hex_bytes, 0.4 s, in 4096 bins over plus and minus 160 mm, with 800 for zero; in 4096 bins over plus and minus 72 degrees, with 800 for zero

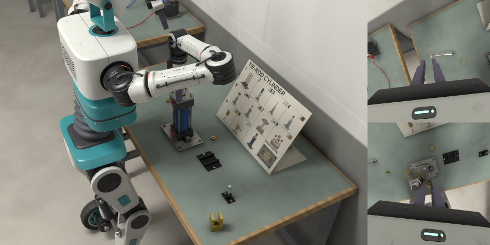R -12 1031 1367, 0 100 0, 6 0 -100, 17. L -82 968 1840, 25 94 24, 28 16 -95, 23. Base. Camera 1278, 0 65 76, 100 -1 0

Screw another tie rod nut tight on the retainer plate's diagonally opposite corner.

7FE7FF7F3803801831FFF800800800800800800D1E800800800
